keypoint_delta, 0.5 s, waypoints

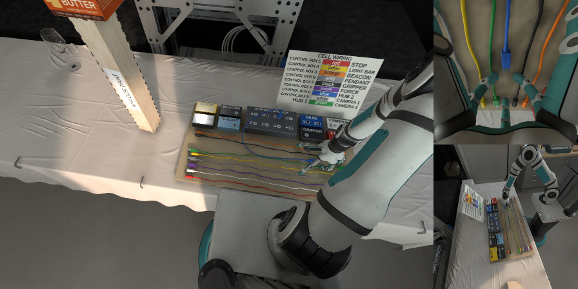R 476 839 360, 5 100 3, 85 -6 52, 135, tips 0 -118 127, 110 -36 130, 13 18 147, -50 69 147, -21 -7 147. Base. Camera 870, 0 88 47, 100 0 0

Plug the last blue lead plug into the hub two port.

R468500504499500490507501495t500500500i501500499m500500500r501499500l500500500 B500500500
